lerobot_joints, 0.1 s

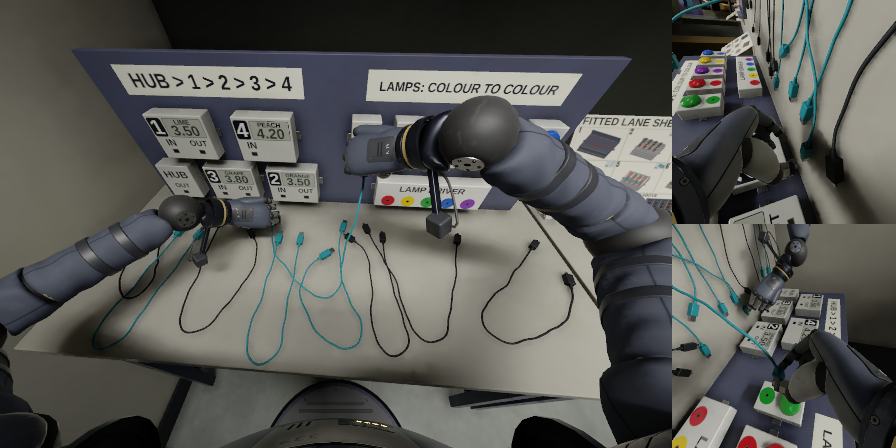R joints 78 40 -56 129 60 -73 -19, 501 -55 1070, 74 -6 -67, 7 100 0, 4, tips 16 34 124, 16 60 125, 6 45 62, -10 43 56, -22 41 51. L joints 47 61 -56 111 80 -35 -73, 567 191 868, 74 -6 -67, 8 100 0, 17, tips 15 -24 124, 15 -70 125, 6 -43 74, -10 -40 66, -22 -40 59. Torso joints 615. Base. Head 0 48. Camera 129 0 1325, 67 0 -74, 0 -100 0
{"right_j1.pos": 78.2, "right_j2.pos": 40.2, "right_j3.pos": -56.2, "right_j4.pos": 128.7, "right_j5.pos": 59.5, "right_j6.pos": -73.4, "right_j7.pos": -18.6, "right_grip.pos": 4, "right_thumb_x.pos": 16.5, "right_thumb_y.pos": 33.6, "right_thumb_z.pos": 123.7, "right_index_x.pos": 16.2, "right_index_y.pos": 59.9, "right_index_z.pos": 125.0, "right_middle_x.pos": 6.4, "right_middle_y.pos": 45.1, "right_middle_z.pos": 62.5, "right_ring_x.pos": -10.3, "right_ring_y.pos": 43.0, "right_ring_z.pos": 56.1, "right_little_x.pos": -21.9, "right_little_y.pos": 41.3, "right_little_z.pos": 51.1, "left_j1.pos": 47.1, "left_j2.pos": 61.3, "left_j3.pos": -56.3, "left_j4.pos": 111.2, "left_j5.pos": 80.3, "left_j6.pos": -34.7, "left_j7.pos": -73.3, "left_grip.pos": 18, "left_thumb_x.pos": 15.0, "left_thumb_y.pos": -24.0, "left_thumb_z.pos": 123.9, "left_index_x.pos": 15.2, "left_index_y.pos": -69.6, "left_index_z.pos": 125.2, "left_middle_x.pos": 5.9, "left_middle_y.pos": -43.0, "left_middle_z.pos": 74.3, "left_ring_x.pos": -9.9, "left_ring_y.pos": -40.1, "left_ring_z.pos": 65.9, "left_little_x.pos": -21.9, "left_little_y.pos": -39.6, "left_little_z.pos": 59.0, "t1.pos": 615.4, "forward.pos": 0.0, "left.pos": 0.0, "turn_left.pos": 0.0, "pan.pos": 0.0, "tilt.pos": 48.0}

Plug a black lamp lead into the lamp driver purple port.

{"right_j1.pos": 78.2, "right_j2.pos": 40.0, "right_j3.pos": -56.2, "right_j4.pos": 128.7, "right_j5.pos": 59.4, "right_j6.pos": -73.6, "right_j7.pos": -18.3, "right_grip.pos": 0, "right_thumb_x.pos": 18.4, "right_thumb_y.pos": 48.8, "right_thumb_z.pos": 118.6, "right_index_x.pos": 18.6, "right_index_y.pos": 44.1, "right_index_z.pos": 119.0, "right_middle_x.pos": 6.4, "right_middle_y.pos": 45.2, "right_middle_z.pos": 62.4, "right_ring_x.pos": -10.6, "right_ring_y.pos": 42.5, "right_ring_z.pos": 55.7, "right_little_x.pos": -21.3, "right_little_y.pos": 40.8, "right_little_z.pos": 51.5, "left_j1.pos": 47.1, "left_j2.pos": 61.5, "left_j3.pos": -56.2, "left_j4.pos": 111.1, "left_j5.pos": 80.7, "left_j6.pos": -34.8, "left_j7.pos": -73.7, "left_grip.pos": 18, "left_thumb_x.pos": 15.0, "left_thumb_y.pos": -23.9, "left_thumb_z.pos": 123.9, "left_index_x.pos": 15.8, "left_index_y.pos": -68.6, "left_index_z.pos": 125.2, "left_middle_x.pos": 5.7, "left_middle_y.pos": -43.2, "left_middle_z.pos": 74.6, "left_ring_x.pos": -9.9, "left_ring_y.pos": -39.9, "left_ring_z.pos": 65.8, "left_little_x.pos": -21.8, "left_little_y.pos": -39.7, "left_little_z.pos": 59.1, "t1.pos": 615.4, "forward.pos": 0.0, "left.pos": 0.0, "turn_left.pos": 0.0, "pan.pos": 0.0, "tilt.pos": 48.0}
